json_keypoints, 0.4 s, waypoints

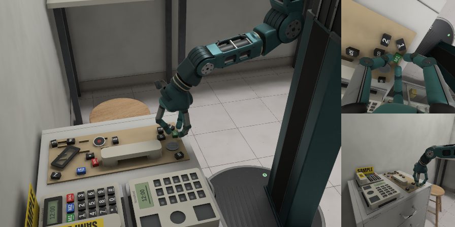R 353 76 32, 0 0 -100, -100 -8 0, 27, tips 0 -22 153, 19 11 153, -19 11 153. Base. Camera 411 914 696, -4 -81 -58, -100 5 0
{"arm": {"points": [353.0, 76.2, 152.2, 376.2, 77.9, 32.1, 329.1, 74.1, 32.3], "thumb": [0.0, -21.6, 152.7], "index": [19.2, 11.1, 152.5], "middle": [-19.1, 11.0, 152.7]}, "base": [0.0, 0.0, 0.000]}

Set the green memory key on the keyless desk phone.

{"arm": {"points": [353.0, 75.7, 142.2, 376.4, 77.4, 22.1, 329.3, 73.7, 22.2], "thumb": [0.0, -22.2, 152.0], "index": [19.2, 10.7, 152.5], "middle": [-19.2, 10.6, 152.7]}}
